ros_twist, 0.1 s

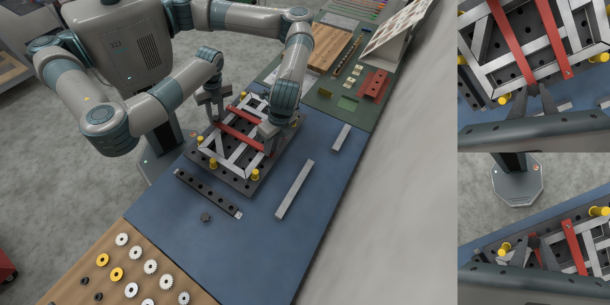R 416 132 99, 0 0 -100, 24 97 0, 30. L 654 207 99, 0 0 -100, -3 100 0, 30. Base. Camera 913 -157 755, -44 30 -85, 60 80 -2

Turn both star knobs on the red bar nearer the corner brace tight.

right_twist: {linear: {x: 0.000, y: 0.000, z: 0.000}, angular: {x: 0.00, y: 0.00, z: -2.01}}
right_gripper: {position: 0.018}
left_twist: {linear: {x: 0.000, y: 0.000, z: 0.000}, angular: {x: 0.00, y: 0.00, z: -2.07}}
left_gripper: {position: 0.018}
cmd_vel: {linear: {x: 0.000, y: 0.000}, angular: {z: 0.00}}
